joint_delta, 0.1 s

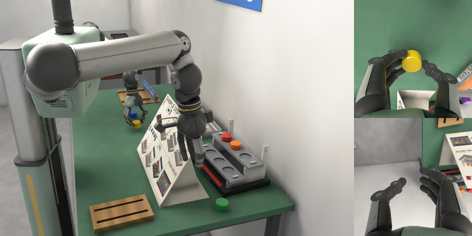R joints 138 61 -127 111 -81 19 27, 499 -368 1132, 13 4 -99, -31 95 0, 29, tips 0 -24 145, 23 23 147, 0 22 147, -23 22 147. L joints 89 111 -123 140 -58 -22 -47, 220 395 867, 10 -9 -99, 92 40 5, 40, tips 0 27 144, 23 -20 145, 0 -31 147, -23 -23 145. Torso joints 786. Base. Camera 466 -1142 1617, -2 90 -43, 100 3 1

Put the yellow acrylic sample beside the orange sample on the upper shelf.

R499499500499501500500501t500500500i500500500m500500500r500500500 L505492554515447529546485t500489497i500500500m500514497r500502499 B500500500
